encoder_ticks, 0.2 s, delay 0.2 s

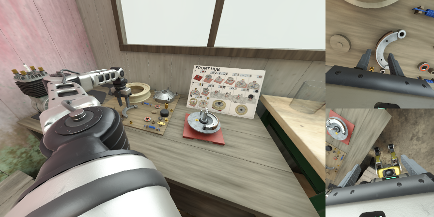R joints 163 -9 -133 53 -7 109 -135, 340 25 488, 0 0 -100, 0 -100 0, 110. L joints 92 107 -100 64 93 -83 -4, 173 724 62, 0 0 -100, 64 -77 0, 46. Torso joints 357. Base. Head 60 35. Camera 85 76 448, 42 71 -57, 86 -51 0
3898,1947,536,2649,1966,3285,512,110,3096,3269,913,2774,3104,1106,2007,46,357,0,0,2048,2726,2441

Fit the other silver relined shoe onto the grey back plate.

3898,1947,536,2651,1966,3283,512,110,3130,3258,813,2759,3129,1170,2001,46,358,0,0,2048,2725,2440
